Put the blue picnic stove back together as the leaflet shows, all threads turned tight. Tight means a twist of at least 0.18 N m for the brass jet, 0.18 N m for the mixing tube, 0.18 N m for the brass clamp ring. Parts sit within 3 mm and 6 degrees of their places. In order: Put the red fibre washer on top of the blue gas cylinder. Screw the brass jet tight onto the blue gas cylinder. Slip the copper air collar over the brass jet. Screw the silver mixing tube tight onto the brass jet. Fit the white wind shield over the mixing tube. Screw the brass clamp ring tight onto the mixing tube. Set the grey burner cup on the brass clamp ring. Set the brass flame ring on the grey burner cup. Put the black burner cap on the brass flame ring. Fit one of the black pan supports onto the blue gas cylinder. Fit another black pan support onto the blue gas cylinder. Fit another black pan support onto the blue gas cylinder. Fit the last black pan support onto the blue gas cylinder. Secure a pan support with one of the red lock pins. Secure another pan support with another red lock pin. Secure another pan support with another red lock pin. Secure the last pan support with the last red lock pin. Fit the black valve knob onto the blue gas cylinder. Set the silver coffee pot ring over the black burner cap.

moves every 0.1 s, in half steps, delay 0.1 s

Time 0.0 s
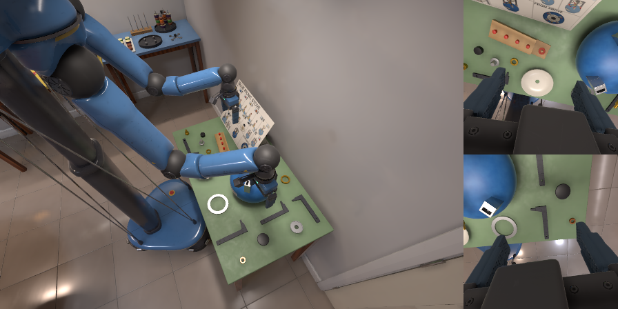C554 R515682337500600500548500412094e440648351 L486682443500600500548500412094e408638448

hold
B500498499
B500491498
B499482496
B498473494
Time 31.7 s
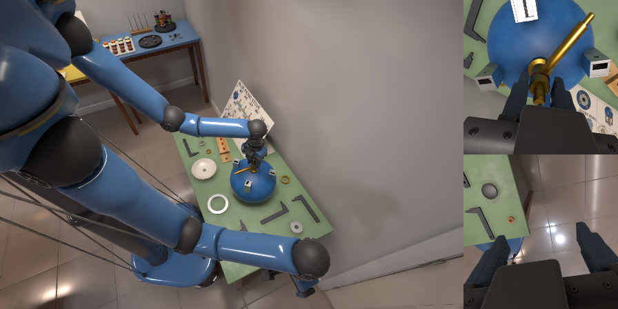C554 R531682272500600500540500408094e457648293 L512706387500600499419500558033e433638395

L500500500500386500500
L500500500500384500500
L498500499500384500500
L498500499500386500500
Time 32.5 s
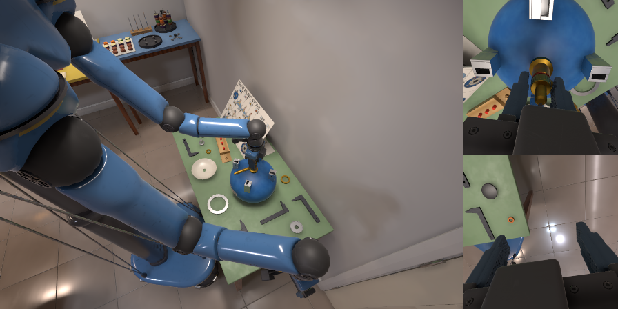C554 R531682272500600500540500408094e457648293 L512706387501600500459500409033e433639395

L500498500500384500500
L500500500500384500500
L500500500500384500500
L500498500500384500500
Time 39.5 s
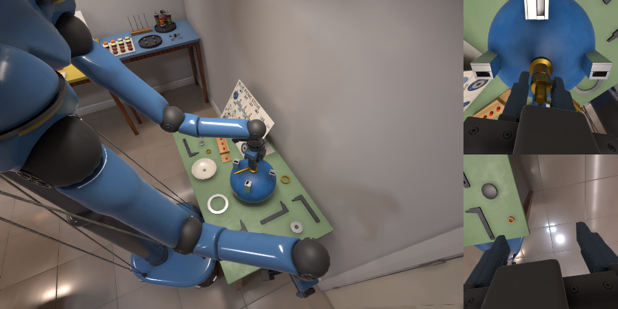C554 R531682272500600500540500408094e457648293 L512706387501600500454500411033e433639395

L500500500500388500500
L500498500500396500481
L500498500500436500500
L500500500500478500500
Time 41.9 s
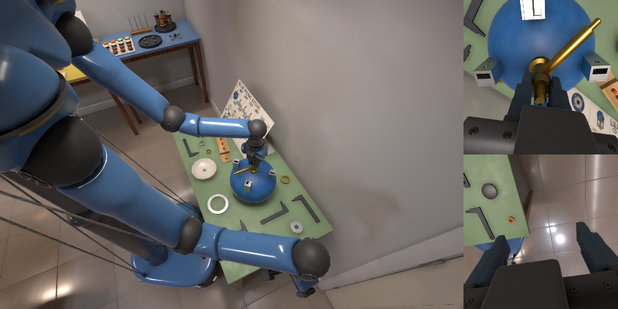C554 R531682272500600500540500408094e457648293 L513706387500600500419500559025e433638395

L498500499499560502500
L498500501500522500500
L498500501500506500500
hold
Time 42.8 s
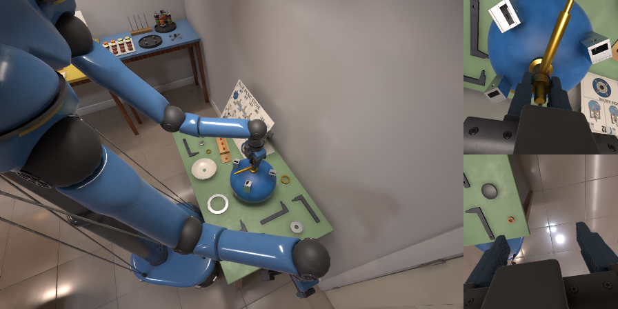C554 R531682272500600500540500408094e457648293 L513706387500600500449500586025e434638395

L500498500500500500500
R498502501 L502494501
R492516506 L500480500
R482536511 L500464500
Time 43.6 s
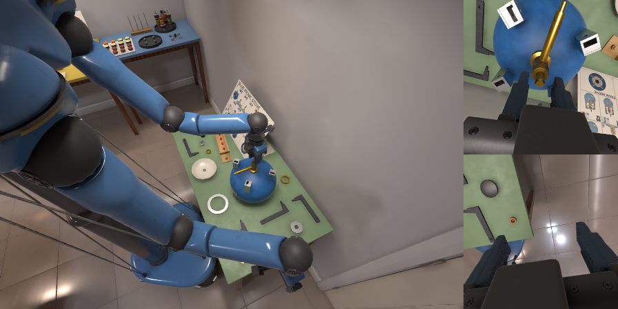C554 R525695277500600500540499408094e448652296 L512696387500600500449500586033e433639396

R451590532500500500460 L444490528500466492500
R451590534500498500466 L424506538500452487500
R451588534 L417518542498444485500
R451588534 L419524543497442482500
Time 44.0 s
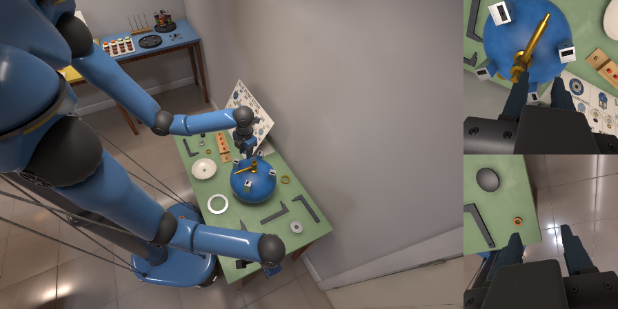C554 R514715284501600499540499408047e435654300 L501693393506600501429504571033e418647398

R451590534 L418526545495444482500
R453588534502502501500 L420526546493446481500
R455586533 L421524544490448483500
R458580529 L423520542490456483500
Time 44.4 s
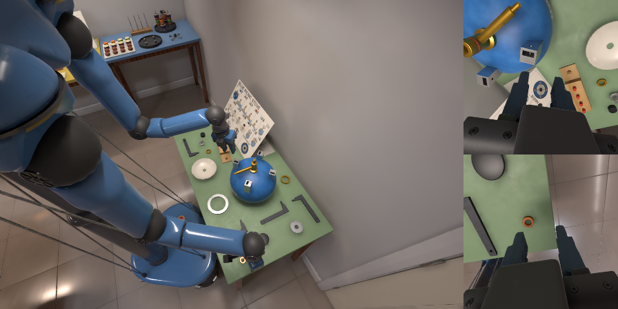C554 R503736292501600499540499408042e426655301 L483698403520598502408518534033e392654401

R471562521 L439514532493470488500
R482542511 L461508520496482493500
R493520504 L483504510
R499506502
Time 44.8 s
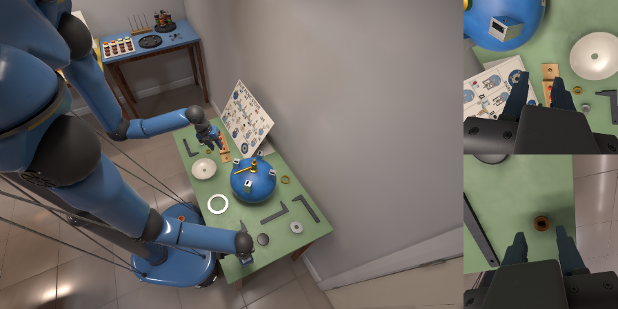C554 R496750296501600500540499408042e425655302 L469701410529596502405529508033e373655400

R502500501
L500500500
hold
hold
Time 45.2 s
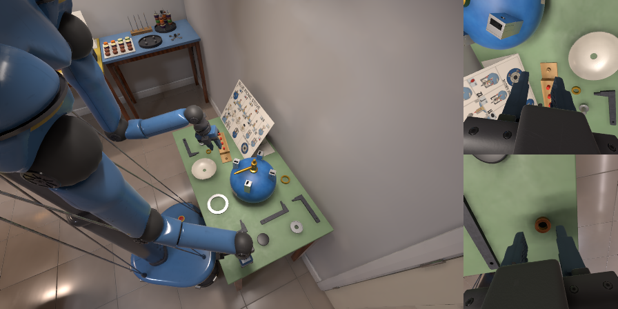C554 R496751297501600500540500408042e425655302 L469702410529596503405529508033e372655400

hold
hold
hold
R501510498501500502500
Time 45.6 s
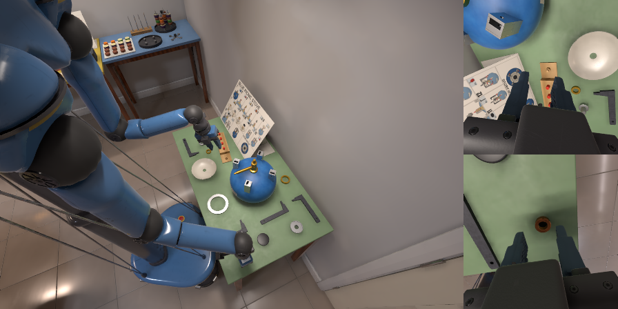C554 R496751297501600500540500408042e425655302 L468702410529596503405529508033e372655400

R501524496
R504534495
R501538496
R501532498
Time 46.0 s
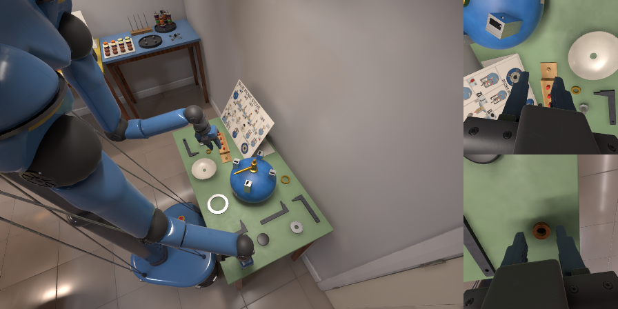C554 R496757296499600500540501408042e429655301 L468702410529596503405529508033e372655400

R500520500
R500508500
R500502500
hold
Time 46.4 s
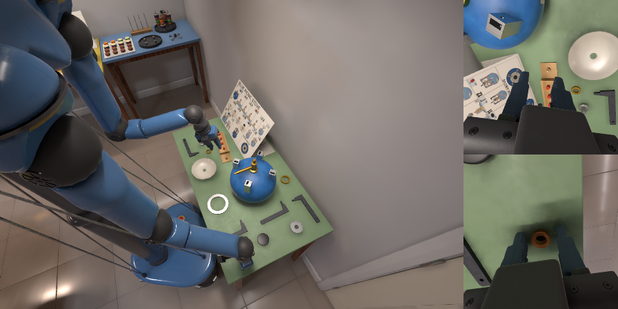C554 R496761296500600500540501408042e432655301 L468702410529596503405529508033e372655400

R500500500500500500475
hold
hold
hold
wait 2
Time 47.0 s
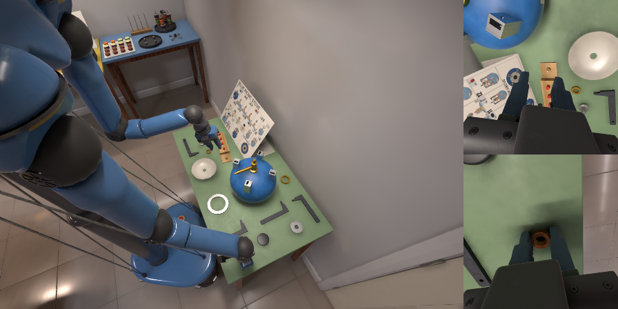C554 R496761296500600500540500408024e432655301 L469702410529596503405529508033e372655400

hold
hold
R500484500
R501466504
R503452520
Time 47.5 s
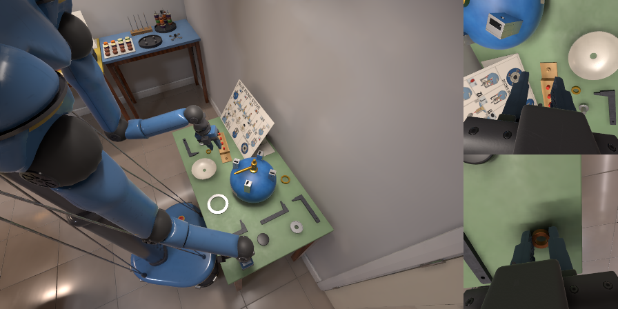C554 R496758296500600500540501408023e431655301 L469702410529596503405529508033e372655400

R505442539500498500500
R510432557500496500500
R513428570502496501500
R515430577502496501500
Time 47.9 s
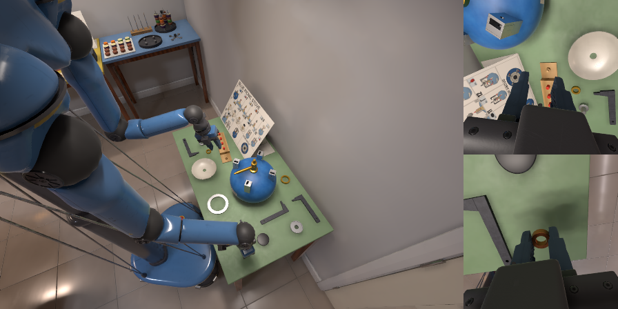C554 R498744306500600500541500409023e425655302 L468702410529596503405529508033e372655400

R514432579502494501500
R516432580502494501500
R516432582502494501500
R515432584502494501500
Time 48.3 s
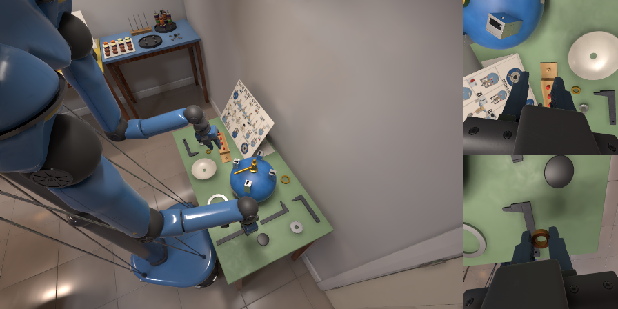C554 R501729323500600500545500411023e425655302 L469702410529596503405529508033e372655400

R517434584502494501500
R515436584
R515436584500496500500
R517438584500494500500
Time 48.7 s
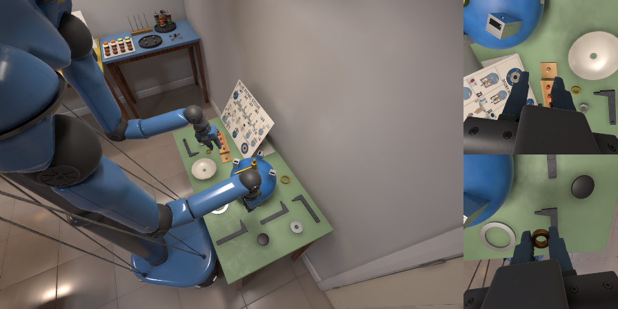C554 R504714342500600501548501412023e432655305 L468702410529596503405529508033e372655400

R517438584499494502500
R517438584499496502500
R517440586500496500500
R516444588500496500500
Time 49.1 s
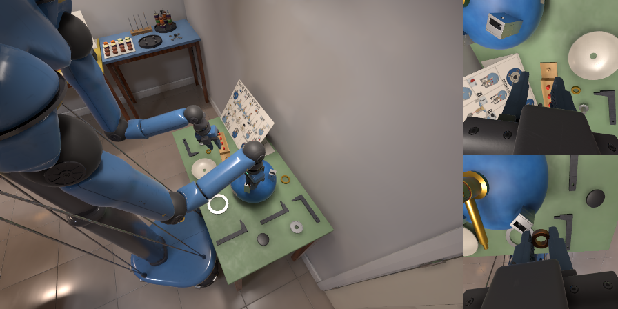C554 R508701361500600500552500414023e442652314 L469702410529596503405529508033e372655400

R516448588500496500500
R515454586
R514464581
R510486557502500501500
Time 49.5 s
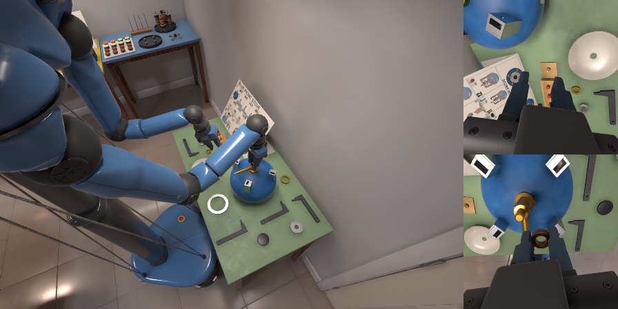C554 R511690380500600499553500415023e452647326 L469702410529596503405529508033e372655400

R507504533
R502506513
hold
R499500498
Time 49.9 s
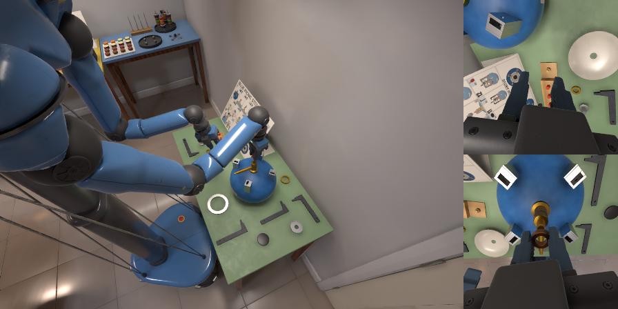C554 R513690387499600500554500416023e456644332 L469702410529596503405529508033e372655400

hold
R500500500
hold
R502500501
hold
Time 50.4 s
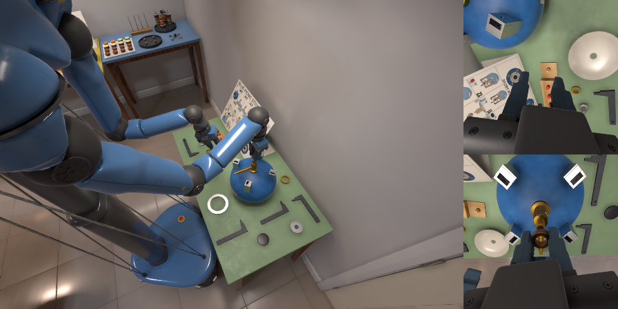C554 R513690387499600500554501416023e456644332 L468702410529596503405529508033e372655400

R500500500
hold
hold
R498516499
R498532499
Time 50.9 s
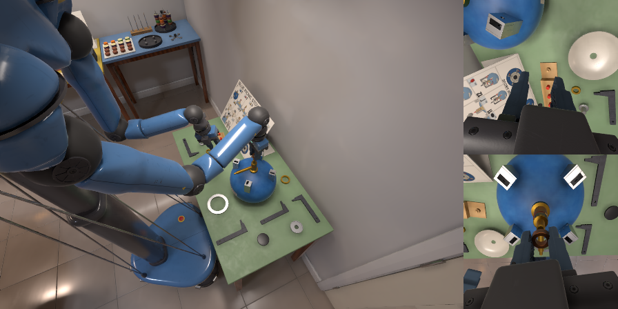C554 R513690387499600500553501416023e456644332 L469702410529596503405529508033e372655400

R500530500
R500522500
R500522500
R498524499
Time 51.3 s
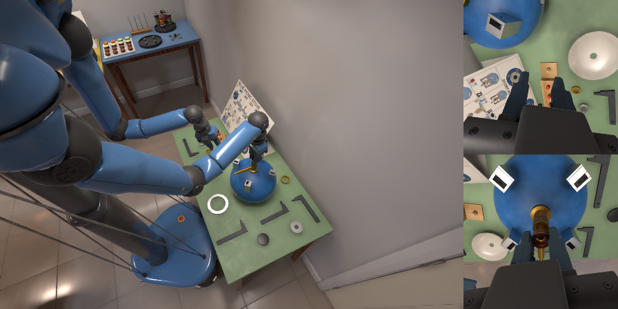C554 R513696387499600500554500416023e455644332 L469702410529596503405529508033e372655400

R500522500
R500520500
R500510500
hold
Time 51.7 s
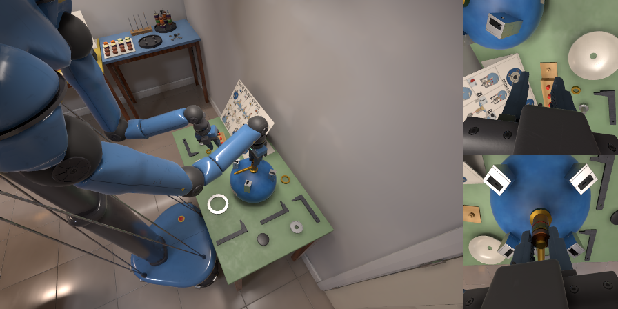C554 R513702387499600500554500416023e455644332 L468702410529596503405529508033e372655400

hold
R500500500500500500513
hold
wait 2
R500500500
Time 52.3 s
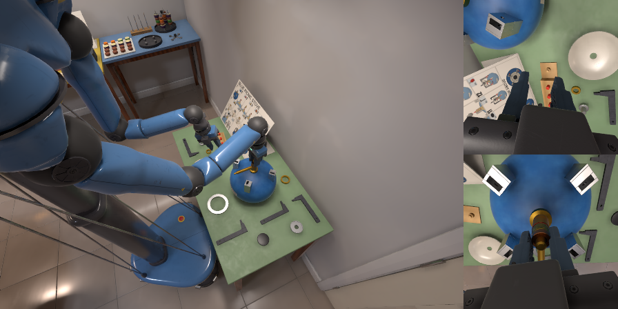C554 R513702387499600500554501416033e455644332 L468702410529596503405529508033e372655400

hold
R500490500 L496506507498496499500
R500472500 L488516521498488501500
R498458499501500498500 L478530541494478505500
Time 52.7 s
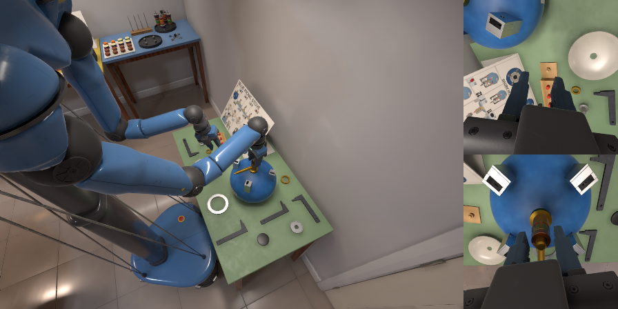C554 R513701387499600500554501416036e455644332 L468702411529596502405529507033e372655400

R495456496501498496500 L468544559490466507500
R482474484507498492500 L460554572487456509500
R464500467513498485500 L457556575487450509500
R450526450521496477500 L457554575489446509500
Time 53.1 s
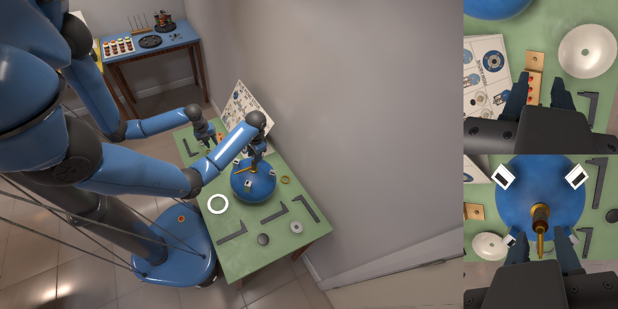C554 R511693386503600503554501416036e452646329 L462712423524597502405524481033e371654398

R444544440527494470500 L457552575490444512500
R443552438529494465500 L456550573490442512500
R447552439529496465500 L458550573492442512500
R452546442528498467500 L459552576494444513500
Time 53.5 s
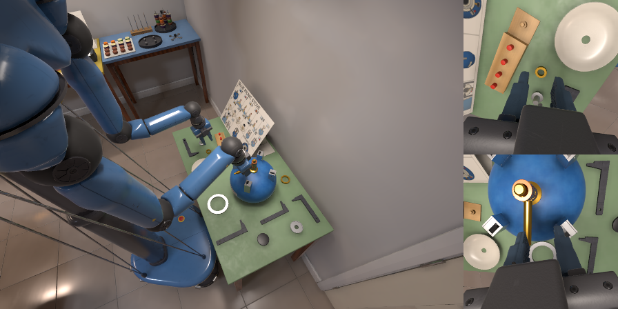C554 R500701373524595522558504419036e428655306 L452724440516599501420513441033e376655397

R458544444526498468500 L458556579494444513500
R457542446523500469500 L459558576494446513500
R455538445520500473500 L461560570497450512500
R461532449517500478500 L469552556499462510500
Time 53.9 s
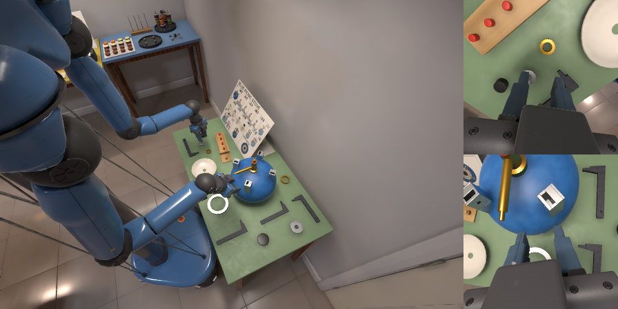C554 R489711360545580540560506420036e404651284 L443736456506600500451503413033e384655403

R469524462511502484500 L482540532502476509500
R481514478505502491500 L492526514503486505500
R492506491 L498512506
hold
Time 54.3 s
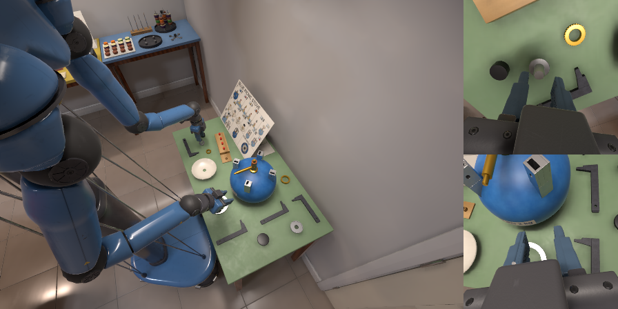C554 R482717352554570546560505421036e394646276 L438746464500600500471500404033e389654410

R502500501 L500498500500500500500
hold
hold
L500512500
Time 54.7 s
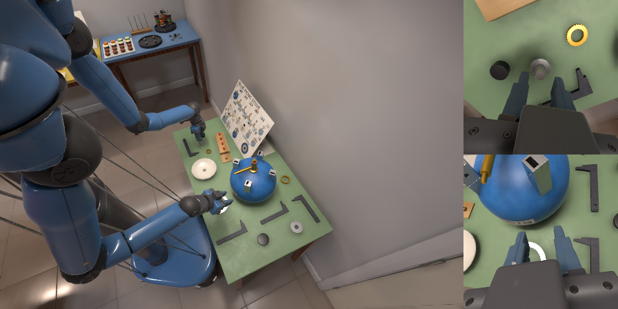C554 R482717352554570546560505420036e394646276 L438746464500600500471500404033e389654410

L502524501
L502534501
L501538502
L500530500
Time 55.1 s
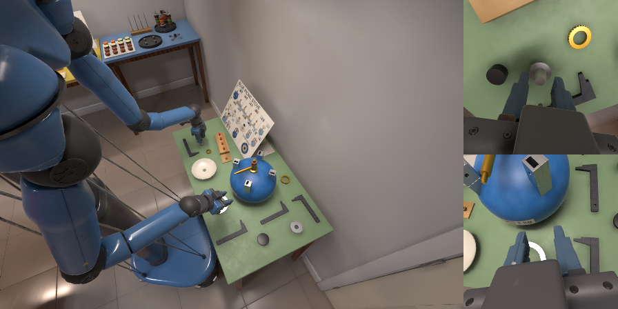C554 R482717351554570546560505420036e394646276 L438751464500600500471500404033e391654412

L500520500
L500510500
hold
hold
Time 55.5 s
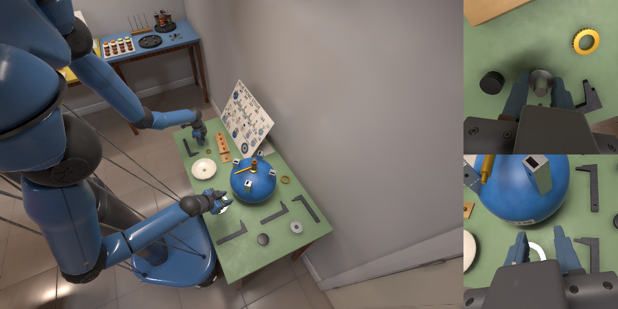C554 R482717352554570546560505420036e394646276 L438756465500600500471500404033e393653415

L500500500500500500476
L500500500
hold
hold
hold
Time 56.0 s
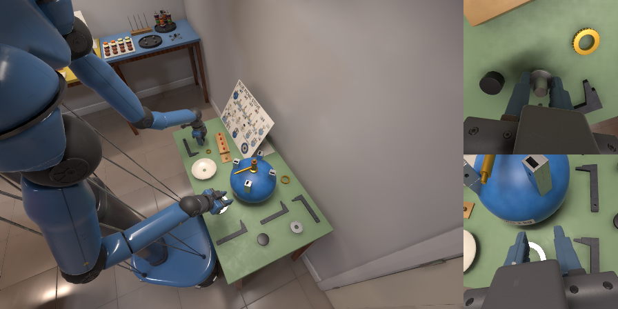C554 R482717352554570546560505420036e394646276 L438756465500600500471500404022e393653415

hold
hold
hold
L500482500500498500500
L503462497500496500500
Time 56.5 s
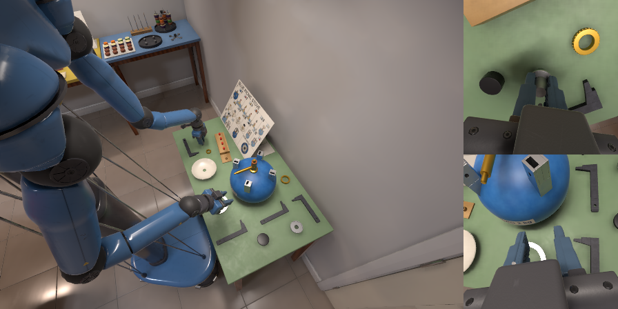C554 R482717352554570546560505420036e394646276 L438756465500600500471500404017e393653415

L517444484500484500500
L534432468500472500500
L548426456500462500500
L557428448500456500500
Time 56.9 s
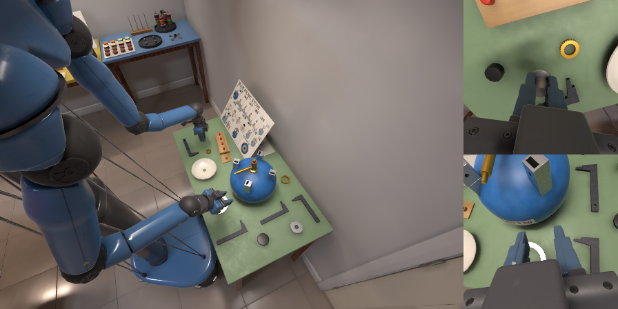C554 R482717352554570546560505420036e394646276 L443742460500600501487501401017e389654409

L560430444500452500500
L558434442498450499500
L560438443498450499500
L560440444498450499500
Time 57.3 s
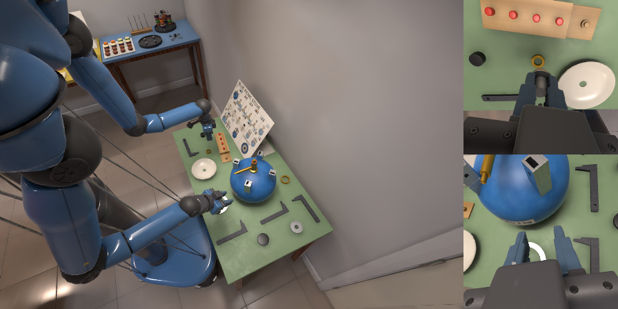C554 R482717352554570546560505420036e394646276 L456727447500600501524501403017e389655406

L558442442500448500500
L558444442500448500500
L561444441498448499500
L559444440498446499500
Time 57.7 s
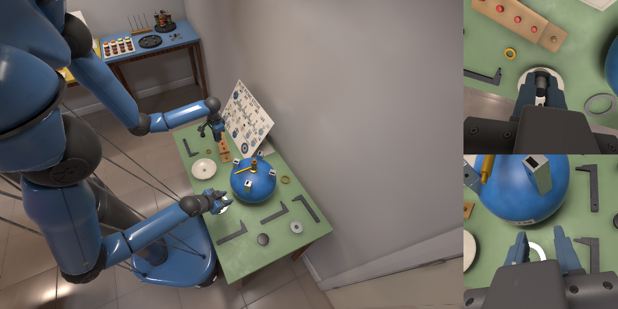C554 R482717352554570546560505420036e394646276 L469714435500600501559501419017e393654406

L560444438501446498500
L562446437500446500500
L563446435498444499500
L563446433498444499500
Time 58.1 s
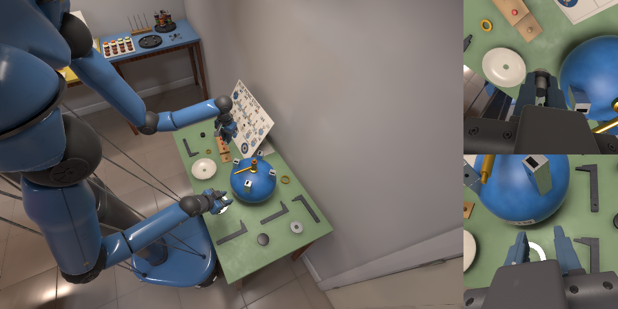C554 R482717352554570546560505420036e394646276 L483702421500600501587501451017e403652405

L562446430500446500500
L564448429500448500500
L565450427498452499500
L563452427499454498500
